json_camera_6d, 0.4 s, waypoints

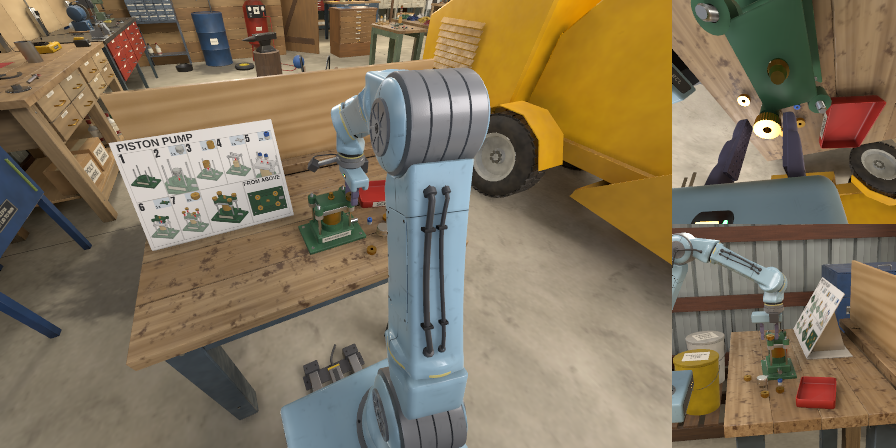R 35 -88 704, 0 72 69, -29 -66 69, 37. Base. Camera 573, 0 -73 -69
{"arm": {"position": [0.035, -0.088, 0.704], "rotation": [-0.958, 0.196, -0.208, -0.286, -0.664, 0.691], "gripper": 0.037}, "base": [0.000, 0.000, 0.000]}

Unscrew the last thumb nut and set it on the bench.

{"arm": {"position": [0.050, -0.087, 0.702], "rotation": [-0.822, -0.394, 0.411, 0.570, -0.569, 0.593], "gripper": 0.037}, "base": [0.001, 0.000, 0.000]}
